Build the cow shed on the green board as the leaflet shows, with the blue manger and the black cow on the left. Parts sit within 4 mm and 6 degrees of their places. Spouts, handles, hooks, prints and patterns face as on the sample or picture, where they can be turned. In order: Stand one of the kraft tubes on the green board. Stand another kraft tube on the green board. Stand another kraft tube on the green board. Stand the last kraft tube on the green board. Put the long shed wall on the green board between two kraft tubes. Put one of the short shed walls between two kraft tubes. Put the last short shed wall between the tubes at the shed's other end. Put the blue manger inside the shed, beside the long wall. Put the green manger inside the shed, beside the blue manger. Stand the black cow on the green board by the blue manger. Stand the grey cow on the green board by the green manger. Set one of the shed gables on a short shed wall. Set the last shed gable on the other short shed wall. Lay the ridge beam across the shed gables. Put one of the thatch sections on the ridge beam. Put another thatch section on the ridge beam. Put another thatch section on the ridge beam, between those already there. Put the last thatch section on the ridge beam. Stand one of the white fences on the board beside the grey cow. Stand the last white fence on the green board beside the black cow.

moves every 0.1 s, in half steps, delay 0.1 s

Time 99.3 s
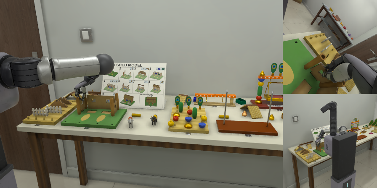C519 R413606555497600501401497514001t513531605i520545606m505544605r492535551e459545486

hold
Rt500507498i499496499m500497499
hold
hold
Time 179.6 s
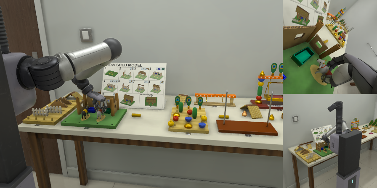C519 R444614529502600498598498480017t512523604i520553605m505553605r492536549e467530494

R497504500
R498504499
hold
hold
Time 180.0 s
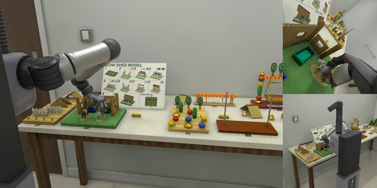C519 R444615529503600497598496481017t512523604i520553605m505553605r492536549e466531495

hold
Rt500503499i500499499m500498499
Rt500499500i500499500m500499500
Rt500498500i500502500m500502500
Rt500497500i500503500m500503500
Rt500497500i500505500m500505500
Rt500494500i500508500m500509500r500499502
Rt500496500r500499504
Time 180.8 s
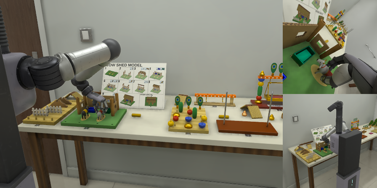C519 R444616529503600497598496481025t512519604i520557605m505556605r492536549e467531495

Ri500505500r500498505
Rr500499504
Rr500499503
hold
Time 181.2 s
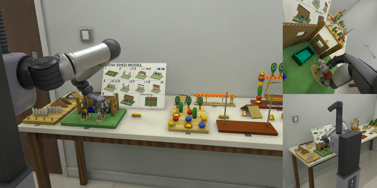C519 R444616529503600497598496481034t512516604i520563605m505563605r492534554e467531495

hold
R497476500
R497452500
R497420500e511462476
R492402504500496500500t501504500i500496500m500496500e511456473
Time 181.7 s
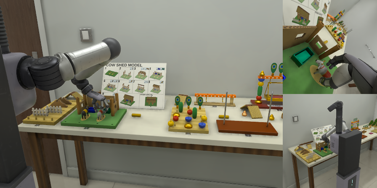C519 R444611529503600497598496481035t512516604i520563605m505563605r492534555e467527493

R474404517498484499500t501505500m500495500e494454488
R452420536497470500500i500496500e475462509
R433446550499460502500i500499500m500499500e463472524
R427468557499454502500t500506499i500498500m500498499r500501498e456484534
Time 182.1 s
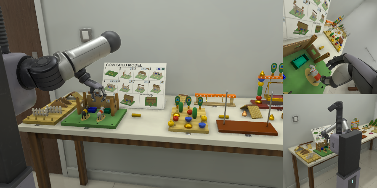C519 R440596533503600497600496491026t513520604i520559605m505558605r492534555e465521493

R426486559502454501500t499500500i500500501m500499500r500500501e453492537
R426494559502452501500t500504499i500498499m500497499r500500499e450496537
R424498558502452501500t500499500i500499500m501500500r500500501e452500536
R424498558499452502500t500499501e451498533
